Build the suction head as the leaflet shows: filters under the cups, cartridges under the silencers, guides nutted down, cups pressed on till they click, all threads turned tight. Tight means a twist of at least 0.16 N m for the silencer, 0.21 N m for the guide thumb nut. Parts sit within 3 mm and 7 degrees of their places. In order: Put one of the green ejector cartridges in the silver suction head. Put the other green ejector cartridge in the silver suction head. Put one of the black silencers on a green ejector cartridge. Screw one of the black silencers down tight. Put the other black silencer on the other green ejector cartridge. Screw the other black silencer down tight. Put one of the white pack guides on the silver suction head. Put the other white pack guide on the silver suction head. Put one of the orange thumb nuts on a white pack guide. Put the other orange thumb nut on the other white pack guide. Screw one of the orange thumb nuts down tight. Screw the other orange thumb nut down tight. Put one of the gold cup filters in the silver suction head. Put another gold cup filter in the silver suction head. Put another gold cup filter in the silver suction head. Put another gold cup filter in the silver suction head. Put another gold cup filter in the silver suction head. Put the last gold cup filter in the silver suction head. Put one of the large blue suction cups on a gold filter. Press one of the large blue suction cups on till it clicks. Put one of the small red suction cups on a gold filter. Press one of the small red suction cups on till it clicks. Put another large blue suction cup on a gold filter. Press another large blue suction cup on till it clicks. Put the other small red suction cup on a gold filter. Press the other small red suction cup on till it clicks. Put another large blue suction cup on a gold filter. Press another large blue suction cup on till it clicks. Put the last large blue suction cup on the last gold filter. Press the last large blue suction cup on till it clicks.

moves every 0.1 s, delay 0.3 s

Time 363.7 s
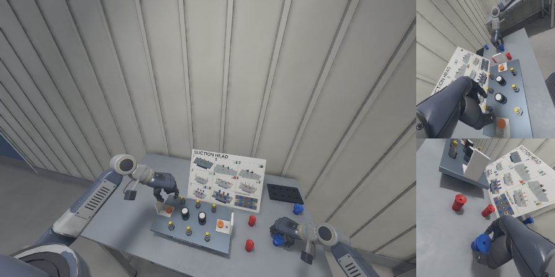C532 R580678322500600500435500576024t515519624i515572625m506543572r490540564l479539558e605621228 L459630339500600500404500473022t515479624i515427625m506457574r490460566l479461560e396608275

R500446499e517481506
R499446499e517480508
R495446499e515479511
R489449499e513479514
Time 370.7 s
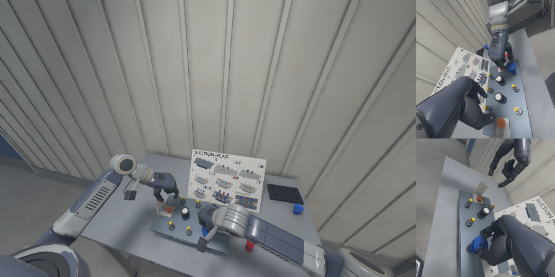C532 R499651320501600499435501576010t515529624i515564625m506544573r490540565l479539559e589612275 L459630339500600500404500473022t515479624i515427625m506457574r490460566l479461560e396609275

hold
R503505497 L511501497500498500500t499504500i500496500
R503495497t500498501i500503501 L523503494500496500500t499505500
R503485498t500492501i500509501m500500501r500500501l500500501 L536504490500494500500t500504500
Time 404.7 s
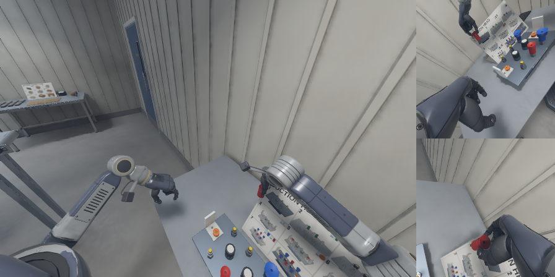C532 R556618343500600500534500594015t515526625i515570625m506543572r490541564l479539558e603600273 L458630338500600500404500472029t515484624i515423625m506456574r490460566l479461560e397611273

hold
hold
R497504490500497500500
R494509482500493500500
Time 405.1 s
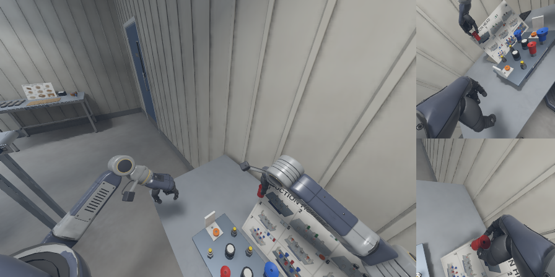C532 R556619343500600499534501594015t515526625i515570625m506543572r490541564l479539558e603600272 L458630338500600500404500472029t515484624i515423625m506456574r490460566l479461560e397611273

R490515474500488500500
R487520467500484500500
R486522463500483501500e508519468
R485522462500483501500e507517466
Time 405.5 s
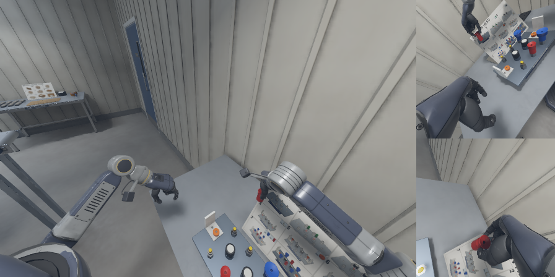C532 R554623337500600499524501597015t515526625i515570625m506543572r490541564l479539558e604604267 L458630338500600500404500472029t515484624i515423625m506456574r490460566l479461560e397611273

R485522462500483500500e505516465
R485523463500484500500e504515464
R486524465500484500500e504512463
R487525468500484500500e504508465
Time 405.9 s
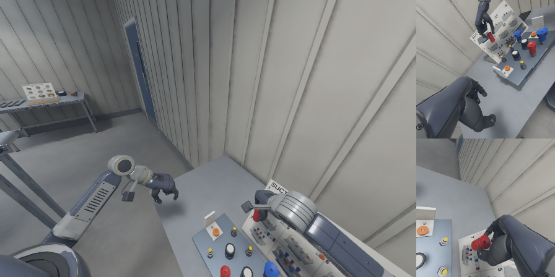C532 R547633321500600500498500600015t515526625i515570625m506543572r490541564l479539558e607613252 L458630338500600500404500472029t515484624i515423625m506456574r490460566l479461560e397611273

R491523477500488500500e504504473
R495519488500493501500
R499511495
hold
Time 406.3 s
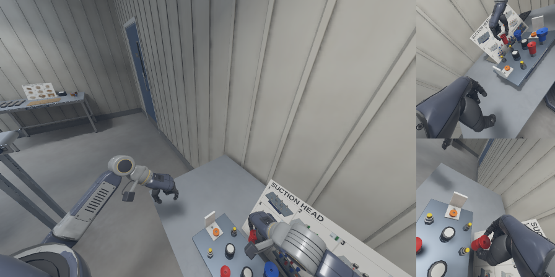C532 R541643308500600500476500597015t515526625i515570625m506543572r490541564l479539558e609616238 L458630338500600500404500472029t515484624i515423625m506456574r490460566l479461560e397611274

hold
hold
R501500499
R501501498
R501503498
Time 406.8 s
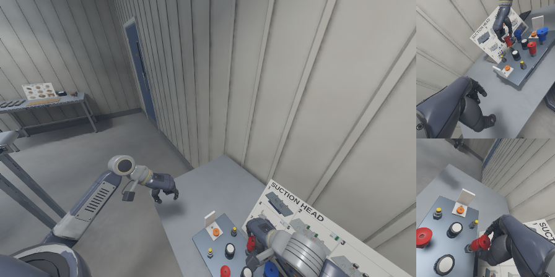C532 R541646307500600500473500596015t515526625i515570625m506543572r490541564l479539558e609617235 L458630338500600500404500472029t515484624i515423625m506456574r490460566l479461560e397611274

R501504499
R501504499500500499500
R500504499
R500505499500500500500
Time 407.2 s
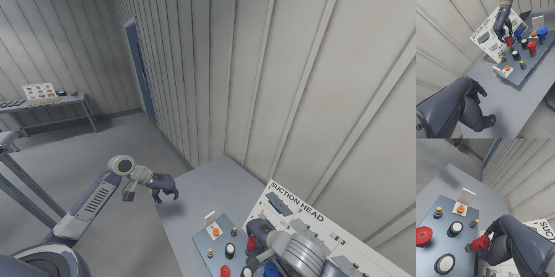C532 R541647307500600500473500596016t515526625i515570625m506543572r490541564l479539558e609617234 L458630338500600500404500472029t515484624i515423625m506456574r490460566l479461560e397611274

R500505499
R500505498
R500505498
R500505499
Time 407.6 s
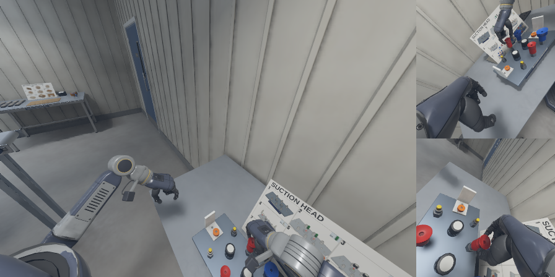C532 R542650307500600500473500596016t515526625i515570625m506543572r490541564l479539558e609617234 L458630338500600500404500472029t515484624i515423625m506456574r490460566l479461560e397611274

R501504499
R501504499
R500505499
R500505499
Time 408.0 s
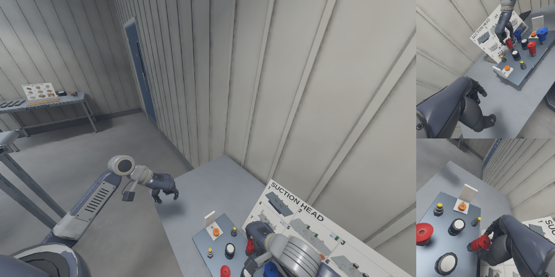C532 R541652307500600500473500596016t515526625i515570625m506543572r490541564l479539558e609617232 L458630338500600500404500472029t515484624i515423625m506456574r490460566l479461560e397611274

R500505499
R500503499
hold
hold
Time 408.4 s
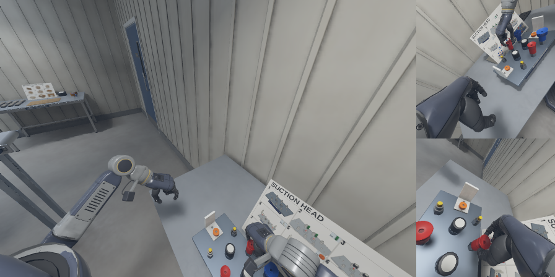C532 R541654307500600500473500596016t515526625i515570625m506543572r490541564l479539558e608618232 L458630338500600500404500472029t515484624i515423625m506456574r490460566l479461560e397611274

Rt500501500i500499500
Rt500501500i500499500
Rt500498500i500502500
R500498499t500497500i500503500
R500489499
R500481498t500496500i500501500m500500501
R500486498i500499500r500500501l500500501
Rt500498500m500500502
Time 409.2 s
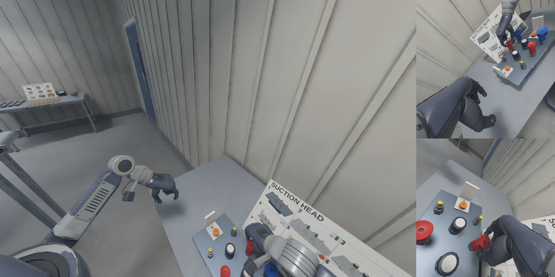C532 R541654307500600500473500596019t515524625i515573625m506543572r490541564l479539558e608618232 L458630338500600500404500472029t515484624i515423625m506456574r490460566l479461560e397611274

Rr500500502l500500501
hold
Rt500506500i500496500
R501500499t500512500i500488500
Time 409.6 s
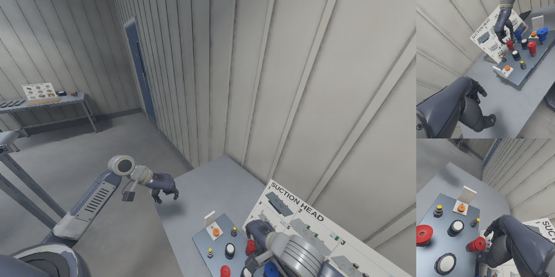C532 R541649306500600500473500596022t515521625i515573625m506543574r490541566l479539559e609617234 L458630338500600500404500472029t515484624i515423625m506456574r490460566l479461560e397611274

Rt500504499i500495500
Rt500503499i500498499m500501499r500500499
Rt500503500i500496500m500501500r500499500
Rt500503500i500496500
Rt500503500m500500501
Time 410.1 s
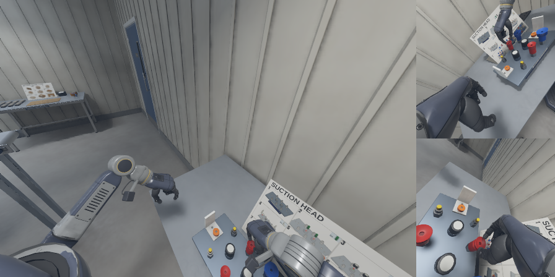C532 R542649307500600500473500596011t515529624i515565625m506543574r490541566l479539559e609617233 L458630338500600500404500472029t515484624i515423625m506456574r490460566l479461560e397611274

Rm500499500r500500499
R500500499i500499500m500500499l500500499
R500504499m499500500r500501500l500500501
R500509500t500501500i500499500m500500499r500501500l500500499
R500512500m500500501l500500501
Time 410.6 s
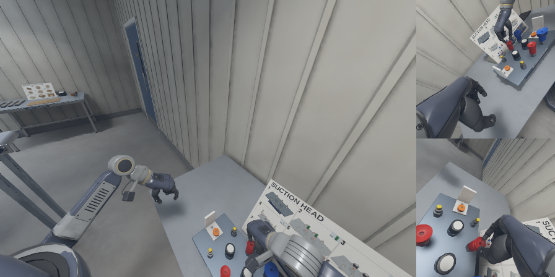C532 R542649307500600500473500596006t515532624i515562625m506544574r490540566l479539559e609617233 L458630338500600500404500472029t515484624i515423625m506456574r490460566l479461560e397611274

R500515498m500500499r500500499l500500499
R501515498
Rr500500499
Rm500500499
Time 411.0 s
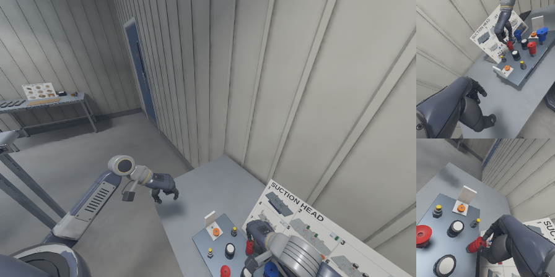C532 R541651308500600502473498596005t515532624i516559625m506544574r490541565l478539559e608618233 L458630338500600500404500472029t515484624i515423625m506456574r490460566l479461560e398611274

hold
R501513498
R501505498t500496500i499506501
R501494498t500487500i499516501m500500501r500500501l501500501
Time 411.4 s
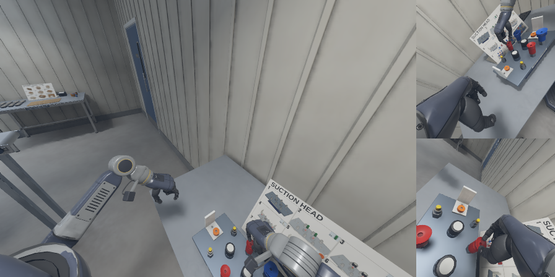C532 R541651308499600502473498596005t515532624i516559625m506544572r490541565l478539558e608618233 L458631339500600500404500472029t515484624i515423625m506456574r490460566l479461560e398611275

R501482499t500480501i499522501m500500502
R500470499t500484500i500517500r500500501
R500458498e505488525
R501449497e507482533
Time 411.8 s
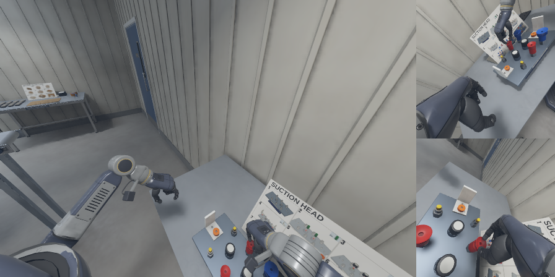C532 R541649307500600500473500596018t515524624i515570626m506544573r490540565l479539559e608617235 L458630338500600500404500472029t515484624i515423625m506456574r490460566l479461560e397611274

R505446498e508479534
R512449498e509477526
R527461496e514482499
R542475493
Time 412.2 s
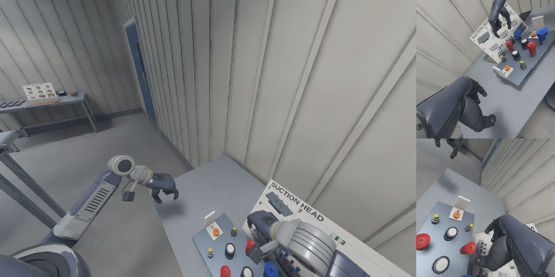C532 R542629307500600500473500596036t515512624i515582625m506544574r490541566l479539559e611611247 L458630338500600500404500472029t515484624i515423625m506456574r490460566l479461560e397611274

R552488490
R555496490
R555500491
R554501492e498503458
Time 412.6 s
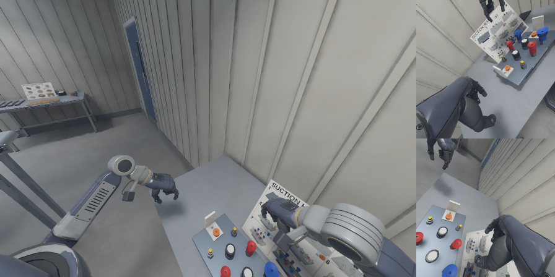C532 R556614305500600500473500596037t515512624i515582625m506544574r490541566l479539559e617606238 L458631338500600500404500472029t515484624i515423625m506456574r490460566l479461560e398611273

R554500493e498499465
R555500492e497499472
R555500491e498498478
R554500491e500496484
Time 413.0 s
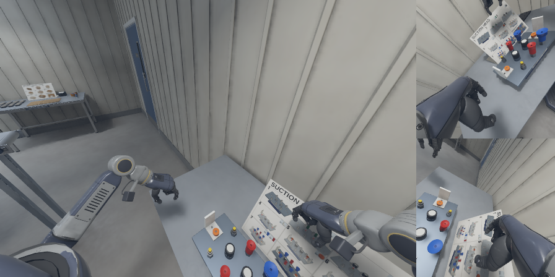C532 R577614302500600500473500596037t515512624i515582625m506544574r490541566l479539559e616609223 L458630338500600500404500472029t515484624i515423625m506456574r490460566l479461560e397611274

R554500491e501494489
R554500492e503492492
R554500492e505490495
R554499491e507488498
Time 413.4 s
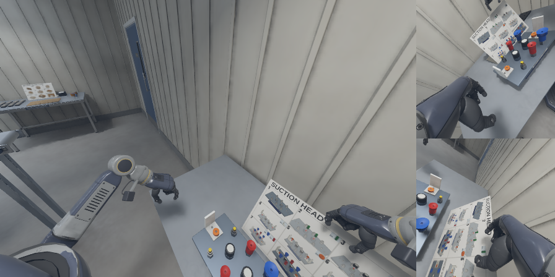C532 R604614299500600500473500596037t515512624i515582625m506544574r490541566l479539559e615607211 L458630338500600500404500472029t515484624i515423625m506456574r490460566l479461560e397611274

R554499491e508487501
R553501492e509486504
R551506492e508488506
R548514492e506492507
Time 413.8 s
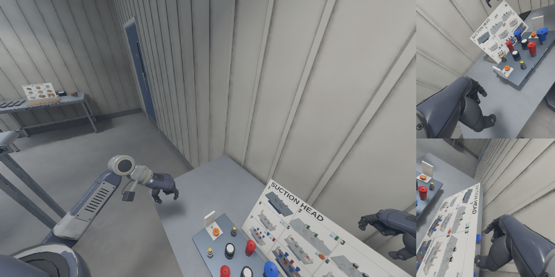C532 R629614295500600500473500596037t515512624i515582625m506544574r490541566l479539559e618602209 L458630338500600500404500472029t515484624i515423625m506456574r490460566l479461560e397611274

R535530494e500502505
R520544496e494513503
R508552498e489520502
R501554499e487522502
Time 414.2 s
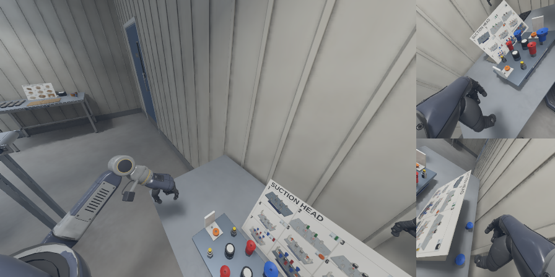C532 R651619293500600500473500596037t515512624i515582625m506544574r490541566l479539559e620599212 L458630338500600500404500472029t515484624i515423625m506456574r490460566l479461560e397611274

R499554499e486522502
R498554499e487520504
R498554499e488517506
R499552500e489515508
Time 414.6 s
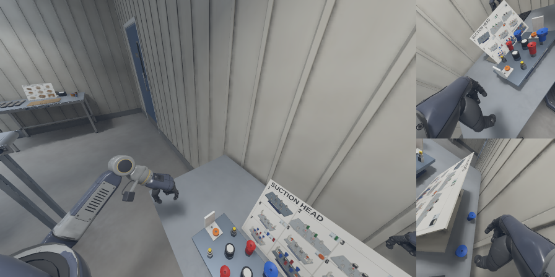C532 R654640292500600500473500596037t515512624i515582625m506544574r490541566l479539559e616606212 L458630338500600500404500472029t515484624i515423625m506456574r490460566l479461560e397611274

R499543499e492512507
R499531499500500500500
R499515499
hold
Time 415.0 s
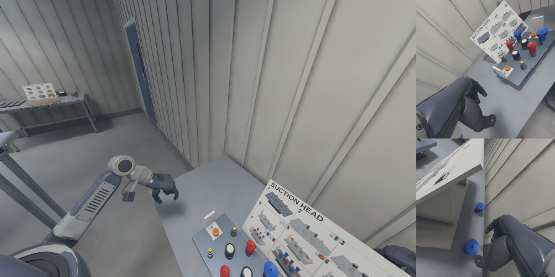C532 R654666292500600500473500596037t515512624i515582625m506544574r490541566l479539559e609615215 L458631338500600500404500472029t515484624i515423625m506456574r490460566l479461560e397611274

hold
R499499499
hold
hold
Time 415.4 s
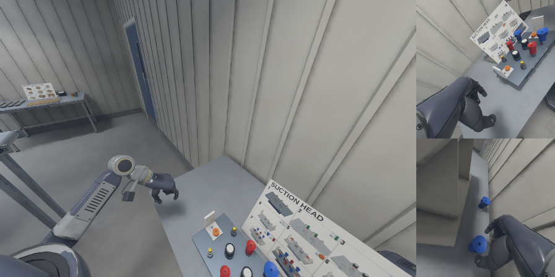C532 R654672292500600500473500596037t515512624i515582625m506544574r490541566l479539559e609616216 L458630338500600500404500472029t515484624i515423625m506456574r490460566l479461560e397611274

hold
R499499500
hold
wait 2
R499512500t500506500i500495500
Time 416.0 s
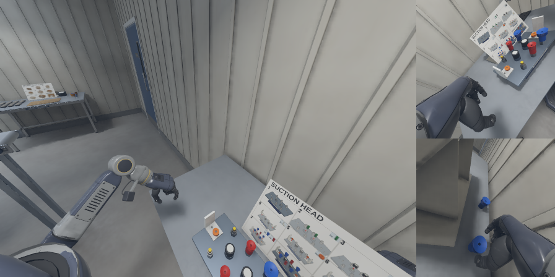C532 R654672292500600500473500596037t515512624i515582625m506544574r490541566l479539559e609616216 L458630338500600500404500472029t515484624i515423625m506456574r490460566l479461560e397611274

R500522500
R500516500i500495500
R500504500t500504500i500495500
Rt500503500i500495500
Rt500503500i500495500
